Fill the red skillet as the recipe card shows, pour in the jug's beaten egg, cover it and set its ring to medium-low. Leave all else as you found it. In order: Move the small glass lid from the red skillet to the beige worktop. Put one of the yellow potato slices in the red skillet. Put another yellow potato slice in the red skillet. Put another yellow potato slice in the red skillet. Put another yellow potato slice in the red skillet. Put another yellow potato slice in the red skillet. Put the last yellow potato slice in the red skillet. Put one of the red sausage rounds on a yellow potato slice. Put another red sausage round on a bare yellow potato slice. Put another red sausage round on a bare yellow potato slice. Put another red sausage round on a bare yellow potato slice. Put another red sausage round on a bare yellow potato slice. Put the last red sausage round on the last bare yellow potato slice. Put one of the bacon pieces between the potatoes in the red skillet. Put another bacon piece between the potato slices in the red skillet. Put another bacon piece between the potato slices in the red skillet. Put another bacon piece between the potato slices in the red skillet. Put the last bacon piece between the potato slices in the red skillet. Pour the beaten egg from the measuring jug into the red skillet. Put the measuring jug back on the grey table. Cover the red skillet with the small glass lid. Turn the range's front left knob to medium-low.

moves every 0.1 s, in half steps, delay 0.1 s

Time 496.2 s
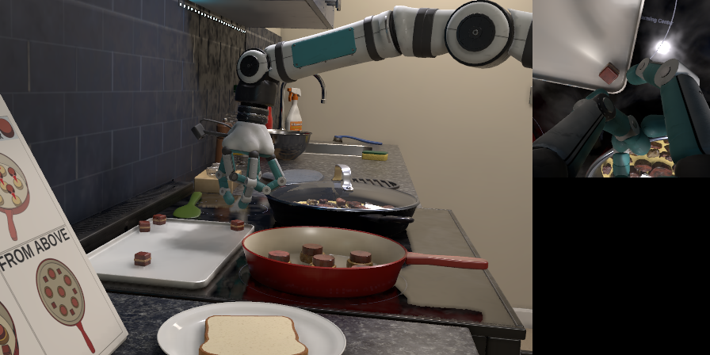C508 R489553550489599492580514558039t500528600i521493646m516522608r484522608l479493646e585475507

R503512488
R504526479
R504530481
R505528489
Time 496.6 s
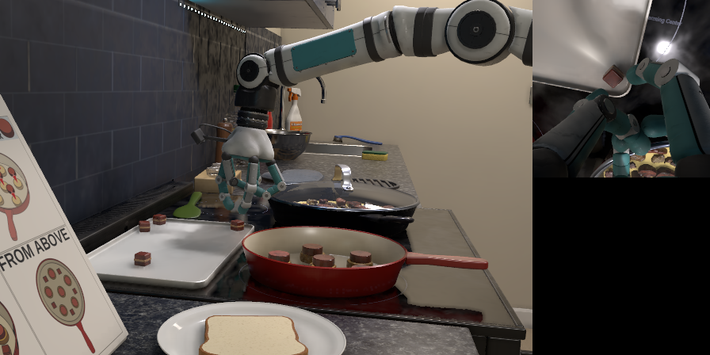C508 R489557547489599492580514558039t500528600i521493646m516522608r484522608l479493646e585473506

R503526495
R503520499
R503510499
hold
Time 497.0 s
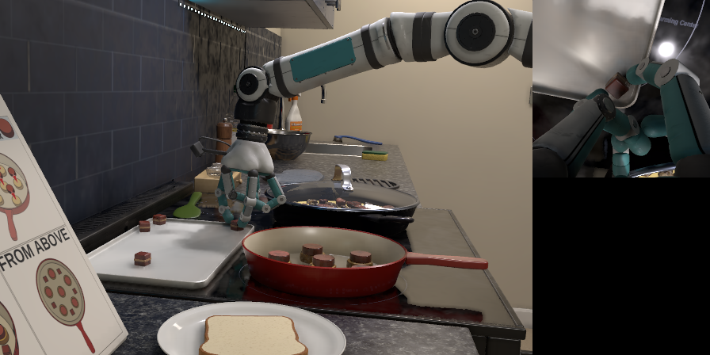C508 R489561546489599492581514558039t500528600i521493646m516522608r483522608l479493646e584475506

hold
hold
Ri493503500l508502500
hold
Ri493502500l506502500
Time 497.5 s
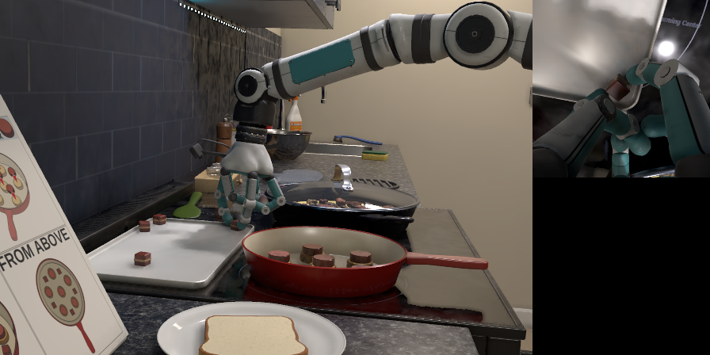C508 R489562546490599492581513557039t500528600i520493647m516522608r484521608l480494647e584475506

Ri495501500l504501500
Ri493501499l505502499
R503504502499498502500i490502497l507502498
Ri488502495l509503496
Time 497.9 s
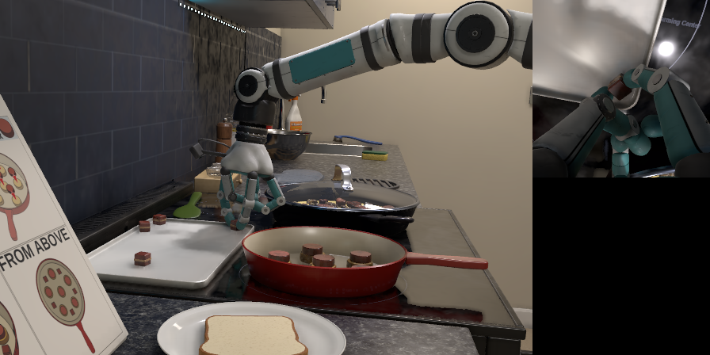C508 R489562546489599492581513557039t500528600i516495648m516522608r484521608l484495648e584475506

Ri488502494l511503494
R506504501i488501493l512502493
Ri490500494
hold
hold
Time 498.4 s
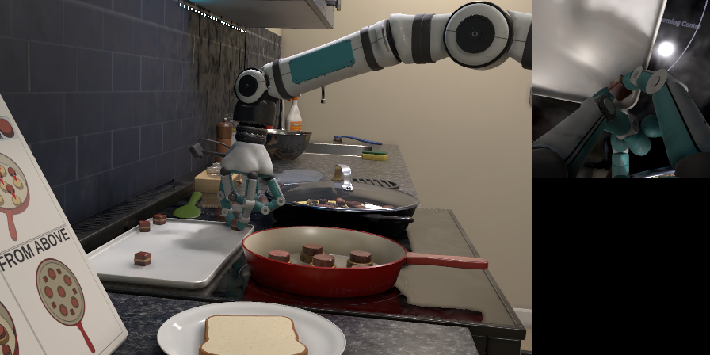C508 R489562546489599492581513558039t500528600i515496647m516522608r484521608l485496647e584475506

R506468501
R505434499500500500500
R507414481503502499500i498499499l502499499
R511422455504504498500i497499499l503498499
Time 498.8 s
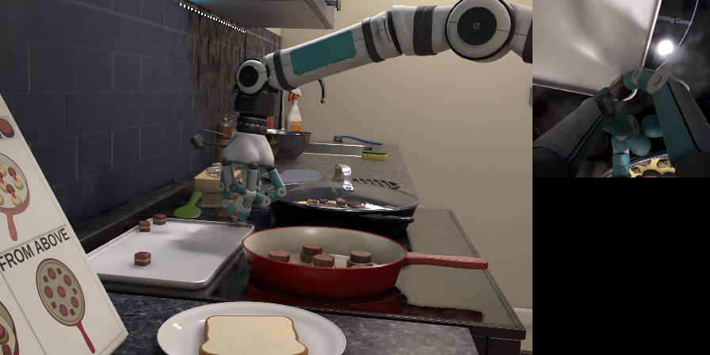C508 R489555546490599492581513558039t500528600i515496647m516522608r484522608l485496647e585471506

R517448429503506495500i495499498l504498498
R524480407504506493500i492499496l506498497
R523494397504506493500i490500495l508500496
R523496397504506493500i489501494l510502496
